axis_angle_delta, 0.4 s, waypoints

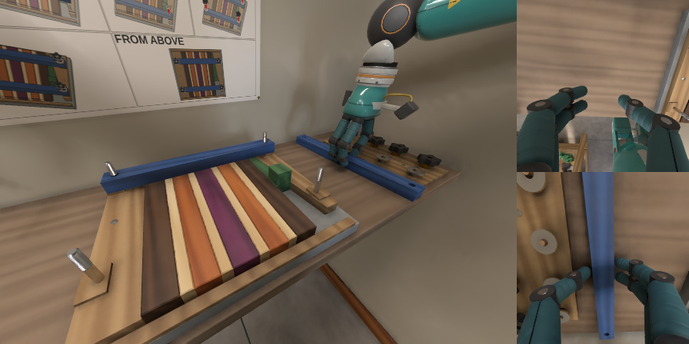R 443 -358 24, 0 3 -100, -18 98 3, 35, tips 0 -26 145, 12 25 147, -12 25 147. L 363 276 131, 1 -1 -100, 10 -99 1, 44, tips 0 31 145, 12 -30 147, -12 -30 146. Base. Head -22 33. Camera 191 -33 210, 78 -31 -55, -37 -93 0

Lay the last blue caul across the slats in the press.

right position: 0.0 0.0 0.0; gripper: 1.0; thumb: 0.0 2.0 -0.6; index: 0.0 -1.6 -0.4; middle: 0.0 -1.7 -0.5
left position: 0.0 0.0 0.0; gripper: 4.4; thumb: 0.0 0.0 0.0; index: 0.0 0.0 0.0; middle: 0.0 0.0 0.0
base: 0.0 0.0 0.0
